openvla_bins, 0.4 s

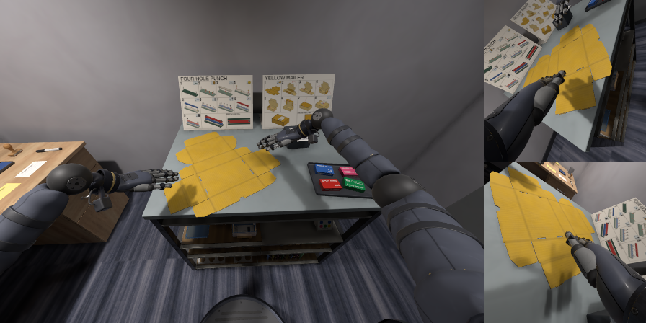R 170 -32 723, -5 71 70, -94 -27 20, 28, tips 55 104 74, 26 141 100, 5 153 102, -18 145 97, -39 120 89. L -307 124 558, 3 69 72, -65 56 -51, 28, tips 56 -104 74, 26 -141 100, 5 -153 102, -18 -145 97, -40 -123 85. Base. Head -2 44. Camera 1410, 0 -72 -70

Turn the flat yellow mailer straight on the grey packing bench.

130 155 158 128 122 124 75 128 128 128 128 128 128 128 128 128 128 128 128 128 128 128 130 159 159 127 130 130 75 128 128 128 128 128 128 128 128 128 128 128 128 128 128 128 128 128 128 128 128
